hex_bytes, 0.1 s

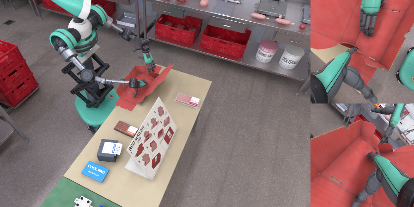R -123 1322 1249, 0 100 3, 38 -3 93, 96, tips 14 -37 106, 21 130 107, 4 133 109, -13 131 104, -31 124 85. L -82 1242 1483, -26 89 37, -52 -45 73, 96, tips 22 31 114, 25 -141 99, 5 -153 102, -18 -145 98, -38 -123 85. Base. Camera 2119, 1 77 64, 100 -1 0

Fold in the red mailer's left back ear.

8008008008008008000008008008008008008008008008008008008008008008008867958088068417770008008008007E97F27F3800800800800800800800800800800800800
